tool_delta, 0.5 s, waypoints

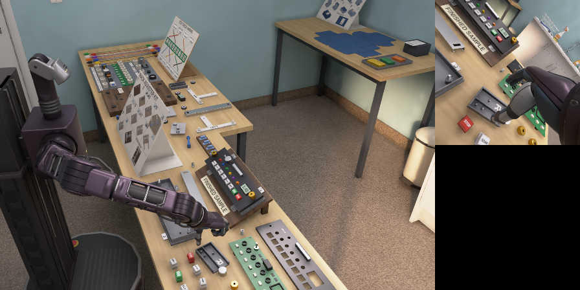R -22 856 803, 0 100 0, 82 0 57, 72, tips 13 -3 104, 20 82 106, 5 82 105, -8 34 56, -18 33 50. Base. Camera 1707, 0 55 83, 100 0 0

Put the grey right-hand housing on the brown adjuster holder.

R490499577500499500501t500500500m500500500r500500500l500500499 B500500500
